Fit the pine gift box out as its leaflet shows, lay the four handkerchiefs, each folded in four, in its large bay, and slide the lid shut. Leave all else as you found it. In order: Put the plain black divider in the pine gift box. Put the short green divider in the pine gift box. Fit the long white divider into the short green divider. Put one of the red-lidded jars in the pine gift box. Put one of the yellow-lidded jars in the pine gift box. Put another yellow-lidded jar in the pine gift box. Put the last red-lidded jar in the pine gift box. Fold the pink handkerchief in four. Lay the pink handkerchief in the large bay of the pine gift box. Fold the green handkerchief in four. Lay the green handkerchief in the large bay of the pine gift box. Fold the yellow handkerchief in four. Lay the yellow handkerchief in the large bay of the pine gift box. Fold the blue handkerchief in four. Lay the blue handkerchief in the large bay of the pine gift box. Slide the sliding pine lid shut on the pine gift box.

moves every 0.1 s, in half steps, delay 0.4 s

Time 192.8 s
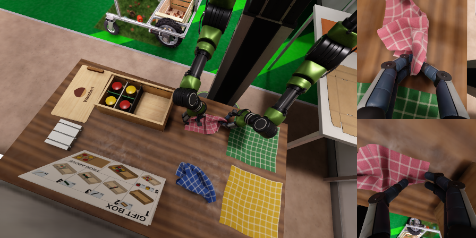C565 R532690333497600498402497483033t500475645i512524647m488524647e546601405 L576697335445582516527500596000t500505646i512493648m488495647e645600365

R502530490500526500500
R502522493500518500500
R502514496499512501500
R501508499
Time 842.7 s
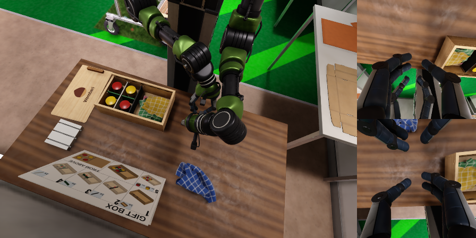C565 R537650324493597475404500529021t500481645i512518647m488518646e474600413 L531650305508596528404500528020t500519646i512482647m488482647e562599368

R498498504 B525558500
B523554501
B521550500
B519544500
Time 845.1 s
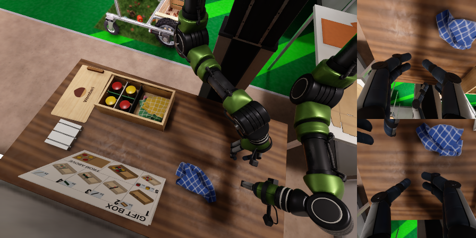C565 R569654280495598482404500527022t500480645i512518647m488519646e518601373 L578653253506598519404501529022t500520646i512481647m488481647e615600320

R396530475511492497500 L452530499487498504500
R395532473511494497500 L453532500489498505500
R397532471511494497500 L455532502489496505500
R406528474510494499500 L458528502489496505500
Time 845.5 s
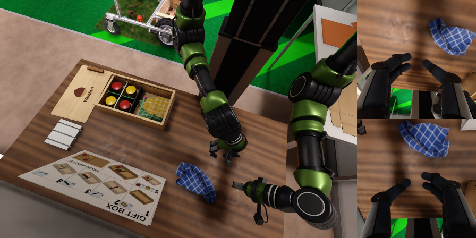C565 R551657282497599489403500524022t500480645i512518647m488519646e517602377 L572657251505599511404501529022t500520646i512481647m488481647e614600321

R418524478508494500500 L463524502490498504500
R440518486506494500500 L473518501491498503500
R459512492504496499500 L482512501
R477506497
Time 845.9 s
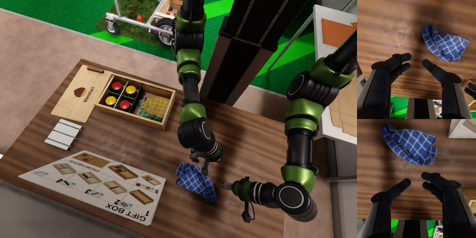C565 R534663278499600495402500520022t500480645i512518647m488519646e517601371 L564663251502600505404501527022t500520646i512481647m488481647e613600322

hold
hold
R500498500
hold
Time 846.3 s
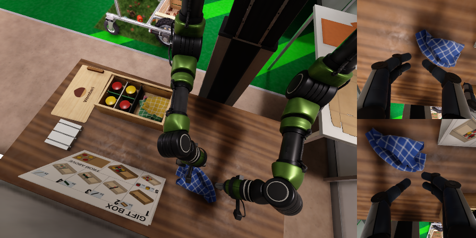C565 R523666275500600499401501517022t500480645i512518647m488519646e515601364 L558666250501600500403501526022t500520646i512481647m488481647e613600323

L500500503
hold
hold
R501498501 L503500503
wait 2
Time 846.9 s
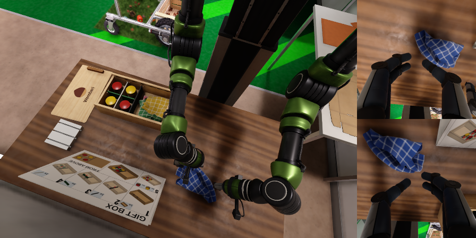C565 R521667274501600500401501517022t500480645i512518647m488519646e515601363 L558667250500600500403500526022t500520646i512481647m488481647e613600323

hold
R500502500500504500500i500499499 L501498501499502501500t500502500i500498500m500498500
R500506500500508500500t500503499i500497499m500498500 L504498502497504503500
R497512500500518500500t500501500i500500499m500499500 L508498503496508504500
R496516501500526500500t500504499i500497499m500497499 L513498505494512506500
R493522501500536500500t500508497i500494498m500493498 L517496506491518505500
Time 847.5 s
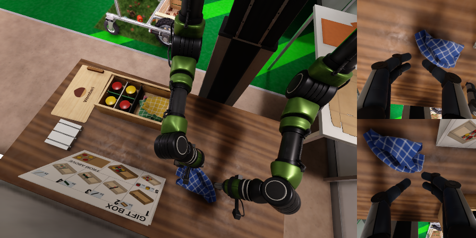C565 R521667274501600500401501517022t500480645i512518647m488519646e515601363 L558667250500600500403500526022t500520646i512481647m488481647e613600323

R492526500499540501500t500499501i500501501m500500501 L521496508490520507500
R492530500499544501500m500502501 L524496508488522508500
R492532500499546501500 L524496508488522508500
R490532498500546500500 L522496506488524508500
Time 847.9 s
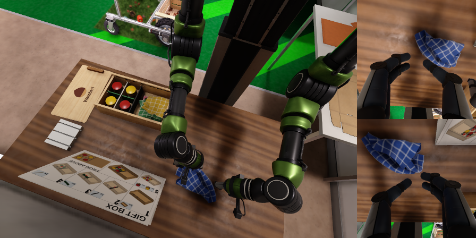C565 R521668274501600500403501525019t500481645i512517646m488518646e515601363 L559667251498600498404499529026t500522646i512479647m488479647e614600324

R490530498500546500500 L522498506488524508500
R490530498500546500500 L522498506488524508500
R492532500499546501500 L522496506490522510500
R492530500499546501500 L521496508490522510500
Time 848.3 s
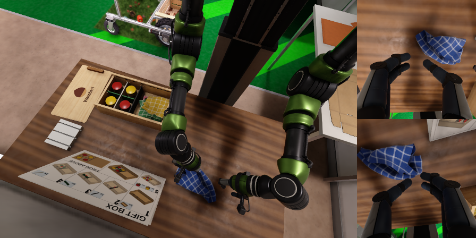C565 R519673274500600500412500548019t500481646i512517647m488517646e515601366 L563666251493599492409497541026t500522646i512479647m488479647e616601328

R492530500499546501500 L522496506488524508500
R493530498499542501500 L522496506487526510500
R494532497499536501500 L525496506487528512500
R497534497499526501500 L530496508486532514500
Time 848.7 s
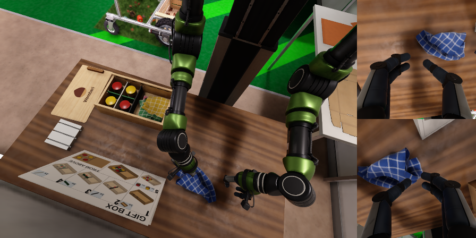C565 R518679273500600501428500569020t500481646i512517647m488518647e516601368 L566666252487598487415496553026t500522646i512479647m488479647e617601330

R497536497499518501500 L532496508485534517500
R500534497499512499500 L532496508484536518500
R500534497499510499500 L530496508484538518500
R501530499499508499500 L527498508485534517500
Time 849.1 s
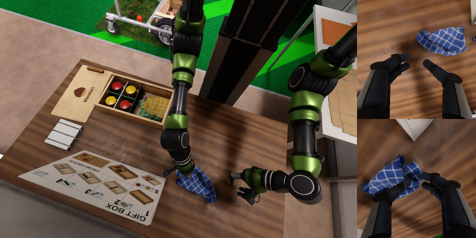C565 R516684273500600500447500585020t500481646i512517647m488518647e516601369 L570665253479596483424495565026t500522646i512479647m488479647e619601333

R501528499499506501500 L522498506487530515500
R503524497499504501500 L518498508491522511500
R504522496 L514496506493516507500
R503518494 L511498506496512504500
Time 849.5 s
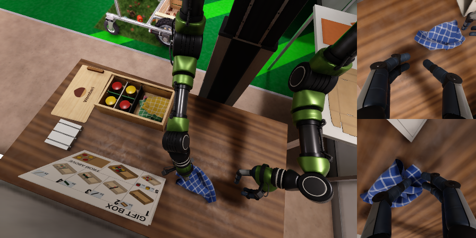C565 R516690272500600500455500589020t500481646i512517647m488518647e516601367 L574665253465592480439495579026t500522646i512479647m488479647e620601335

R502516496 L510498504497510503500
R501512499 L507500504
R501508499 L506500503499504501500
hold
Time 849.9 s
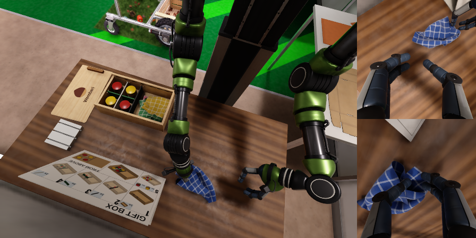C565 R517694271500600500457500590020t500481646i512517647m488518647e516601365 L578664254456587480452496588026t500522646i512479647m488479647e620601335

hold
L500498503
hold
hold
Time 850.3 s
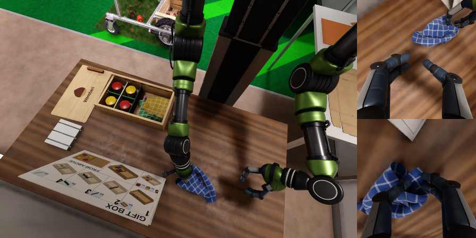C565 R517697270500600500457500591020t500481646i512517647m488518647e516601363 L579664255454587481456496590026t500522646i512479647m488479647e620601334

hold
R496500501499500499500
R493504501500500497500
R493508501
R496510501
hold
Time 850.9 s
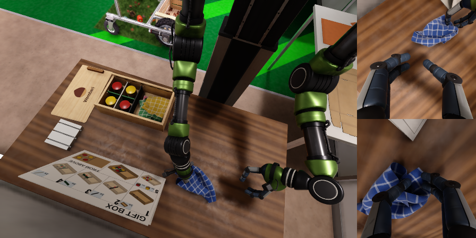C565 R517697270500600499457500591020t500481646i512517647m488518647e516600362 L579664255453586481457496590026t500522646i512479647m488479647e620601334

hold
R500500503
hold
hold
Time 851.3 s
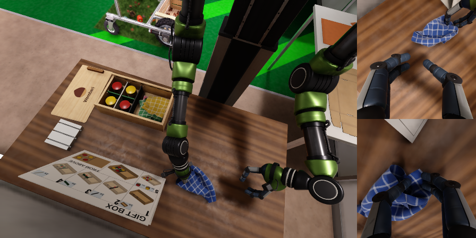C565 R516699270501600500458501591020t500481646i512517647m488518647e515600361 L579664255453586481456496590026t500522646i512479647m488479647e620601334

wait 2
R500502503
R500504503
R499506501
R500508503
R500506503
Ri500501500
hold
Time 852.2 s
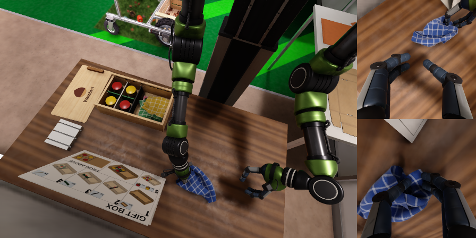C565 R516699270501600499457501590020t500481646i512517647m488518647e515600361 L579664255453586481456496590026t500522646i512479647m488479647e620601334

hold
Rt500505500i500496500m500495500
hold
Ri500496500
Rt500504500i500495500m500495500
R500504506t500504500m500496500
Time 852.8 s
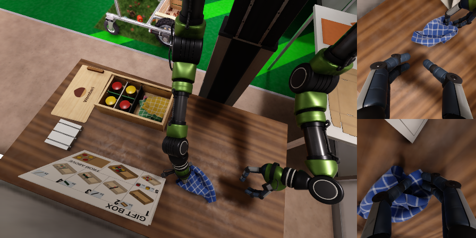C565 R516699270501600499457501590020t500481645i512518646m488518646e515600360 L579664255453586481456496590026t500522646i512479647m488479647e620601334

Ri500496500m500496500
Rt500504500i500495500m500496500
Rm500496500
Rt500503501i500495500m500496500
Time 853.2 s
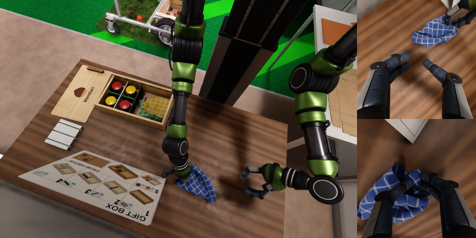C565 R516699270501600499457501590010t500486645i512513646m488513646e515600360 L579664255453586481456496590026t500522646i512479647m488479647e620601334

R500504503t500503501i500495500m500495500
Rt500504500i500495500m500495500
Rt500499500i500495500m500495500
Rt500499500i500494500m500494500
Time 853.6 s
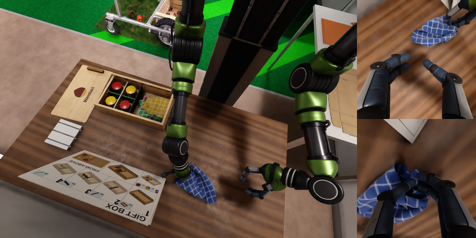C565 R516699270501600499457501590001t500491645i512509646m488509646e515600361 L579664255453586481456496590026t500522646i512479647m488479647e620601334

Rt500506498i500495498m500495498
Rt500515494i500490495m500490495
Rt500523488i500485491m500485491
R501504504t500523488i500483491m500484491
hold
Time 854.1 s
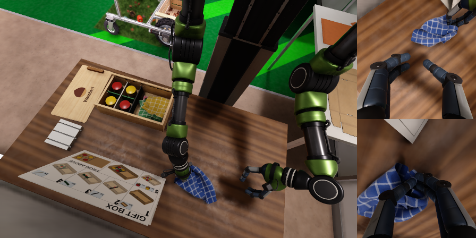C565 R516699270501600499457501590000t500491646i512505648m488505647e515600361 L579664255453586481456496590026t500522646i512479647m488479647e620601334

hold
R501504504t500520489
Ri500486492
hold
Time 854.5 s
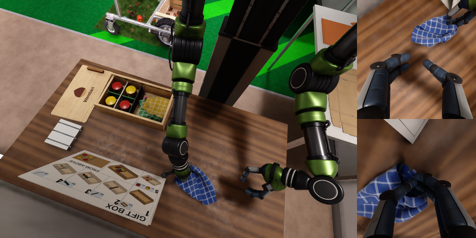C565 R516699270501600499457501591000t500494645i512504647m488503646e515600360 L579664255453586481456496590026t500522646i512479647m488479647e620601334

R500504503
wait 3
R501502504
R501498504
R500492503
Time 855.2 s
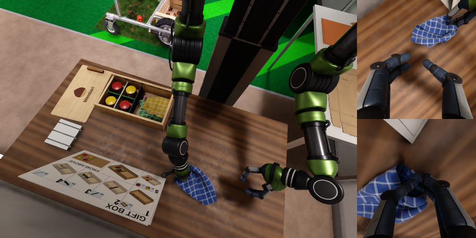C565 R516699270501600499457501591000t500496644i512501646m488504646e515600360 L579664255453586481456496590026t500522646i512479647m488479647e620601334

R500486503
R500482503
R501482504
R503480503
R503476503
R503474503499496501500
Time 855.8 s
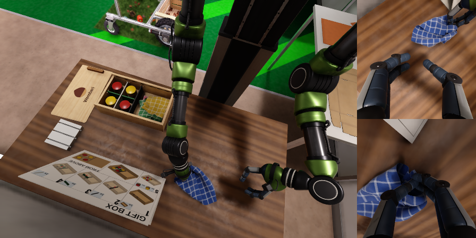C565 R516698270501600500458501591000t500497644i512501645m488503646e515600361 L579664255453586481456496590026t500522646i512479647m488479647e620601334

R504466502496492501500
R506462503494488503500
R507458504494486503500
R506456506493486504500
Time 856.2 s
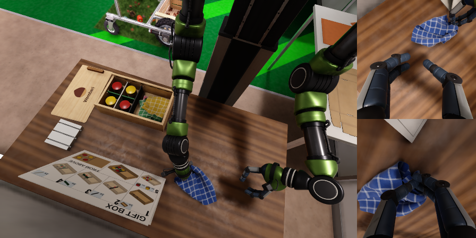C565 R516695270501600500457501590000t500497644i512501645m488503646e515601363 L579664255453586481456496590026t500522646i512479647m488479647e620601334

R507456507493486504500
R507456507494488503500
R507460504496488504500
R506466506497490503500
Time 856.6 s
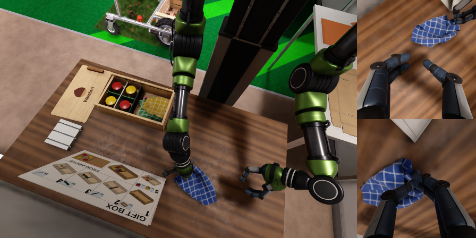C565 R517689270500600497452502588000t500497644i512501645m488503646e516601367 L579664255453586481456496590026t500522646i512479647m488479647e620601334

R503474503497492503500
R503482503
hold
R501494501500498500500
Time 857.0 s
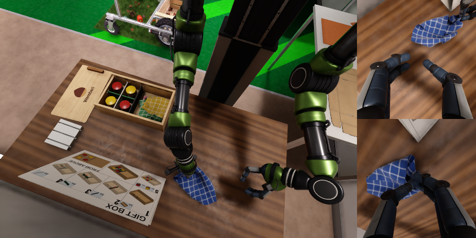C565 R518682271498600493446504584000t500497644i512501645m488503646e516601372 L579664255453586481456496590026t500522646i512479647m488479647e620601334

hold
hold
hold
hold
